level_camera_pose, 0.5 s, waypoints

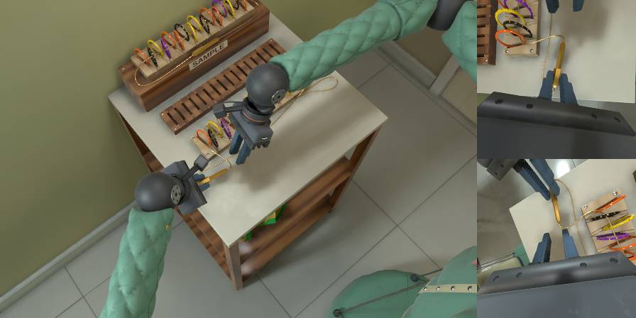R -24 934 439, -31 88 -35, -48 17 86, 23. L -113 976 385, 32 84 44, 47 26 -84, 14. Camera 1017, -2 91 42, 100 2 0
R494733360469588465452517586023 L472744346532584544547526416014

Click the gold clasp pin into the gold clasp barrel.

R495733361469588465452517586023 L475749347543586525549501413000
